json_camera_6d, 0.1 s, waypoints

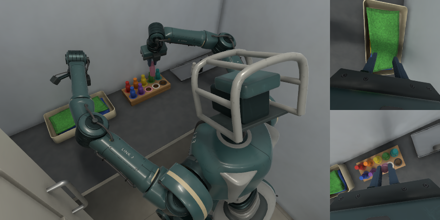R -63 -230 1006, -14 36 92, 92 -30 25, 18. L -372 -58 900, -25 60 76, -39 -78 49, 44. Base. Camera 781, -2 -67 -75
{"right": {"position": [-0.063, -0.230, 1.006], "rotation": [-0.367, -0.883, 0.292, 0.920, -0.298, 0.254], "gripper": 0.018}, "left": {"position": [-0.372, -0.058, 0.900], "rotation": [-0.884, 0.174, -0.433, -0.393, -0.779, 0.488], "gripper": 0.044}, "base": [0.000, 0.000, 0.000]}

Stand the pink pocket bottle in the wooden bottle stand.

{"right": {"position": [-0.083, -0.208, 1.001], "rotation": [-0.364, -0.882, 0.298, 0.922, -0.297, 0.249], "gripper": 0.012}, "left": {"position": [-0.373, -0.058, 0.900], "rotation": [-0.888, 0.170, -0.427, -0.385, -0.782, 0.490], "gripper": 0.044}, "base": [0.000, 0.000, 0.000]}
